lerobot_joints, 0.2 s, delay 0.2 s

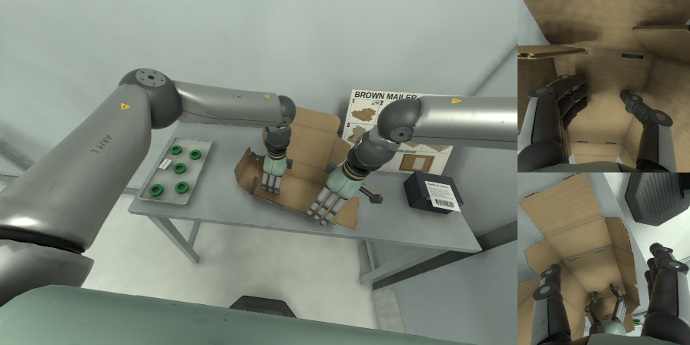R joints 110 43 -118 120 -62 5 15, 466 -164 96, 5 15 -99, -87 49 3, 126, tips 0 -76 145, 23 74 147, 0 74 146, -23 74 147. L joints 94 4 -114 74 -67 12 -35, 568 -2 21, -1 -3 -100, 96 -26 0, 49, tips 0 34 145, 23 -33 146, 0 -33 147, -23 -33 147. Torso joints 698. Base. Camera 129 7 619, 62 7 -78, 12 -99 0
{"right_j1.pos": 110.0, "right_j2.pos": 42.8, "right_j3.pos": -117.9, "right_j4.pos": 120.0, "right_j5.pos": -61.9, "right_j6.pos": 5.2, "right_j7.pos": 15.1, "right_grip.pos": 100, "right_thumb_x.pos": 0.0, "right_thumb_y.pos": -76.1, "right_thumb_z.pos": 144.9, "right_index_x.pos": 23.0, "right_index_y.pos": 74.0, "right_index_z.pos": 146.6, "right_middle_x.pos": 0.0, "right_middle_y.pos": 74.0, "right_middle_z.pos": 146.4, "right_ring_x.pos": -23.0, "right_ring_y.pos": 73.7, "right_ring_z.pos": 146.6, "left_j1.pos": 94.3, "left_j2.pos": 4.3, "left_j3.pos": -113.8, "left_j4.pos": 73.6, "left_j5.pos": -66.8, "left_j6.pos": 11.7, "left_j7.pos": -34.6, "left_grip.pos": 39, "left_thumb_x.pos": 0.0, "left_thumb_y.pos": 33.8, "left_thumb_z.pos": 145.2, "left_index_x.pos": 23.0, "left_index_y.pos": -33.4, "left_index_z.pos": 145.8, "left_middle_x.pos": 0.0, "left_middle_y.pos": -32.9, "left_middle_z.pos": 146.6, "left_ring_x.pos": -23.0, "left_ring_y.pos": -32.8, "left_ring_z.pos": 146.7, "t1.pos": 697.9, "forward.pos": 0.0, "left.pos": 0.0, "turn_left.pos": 0.0}

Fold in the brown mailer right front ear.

{"right_j1.pos": 109.7, "right_j2.pos": 46.2, "right_j3.pos": -118.0, "right_j4.pos": 121.6, "right_j5.pos": -61.6, "right_j6.pos": 4.7, "right_j7.pos": 17.6, "right_grip.pos": 100, "right_thumb_x.pos": 0.0, "right_thumb_y.pos": -76.5, "right_thumb_z.pos": 144.7, "right_index_x.pos": 23.0, "right_index_y.pos": 74.3, "right_index_z.pos": 146.4, "right_middle_x.pos": 0.0, "right_middle_y.pos": 74.0, "right_middle_z.pos": 146.2, "right_ring_x.pos": -23.0, "right_ring_y.pos": 74.5, "right_ring_z.pos": 146.3, "left_j1.pos": 92.5, "left_j2.pos": 3.9, "left_j3.pos": -114.8, "left_j4.pos": 71.9, "left_j5.pos": -65.3, "left_j6.pos": 11.1, "left_j7.pos": -35.7, "left_grip.pos": 40, "left_thumb_x.pos": 0.0, "left_thumb_y.pos": 34.4, "left_thumb_z.pos": 145.3, "left_index_x.pos": 23.0, "left_index_y.pos": -32.3, "left_index_z.pos": 147.0, "left_middle_x.pos": 0.0, "left_middle_y.pos": -33.0, "left_middle_z.pos": 146.8, "left_ring_x.pos": -23.0, "left_ring_y.pos": -32.9, "left_ring_z.pos": 146.6, "t1.pos": 696.5, "forward.pos": 0.1, "left.pos": 0.1, "turn_left.pos": 0.0}
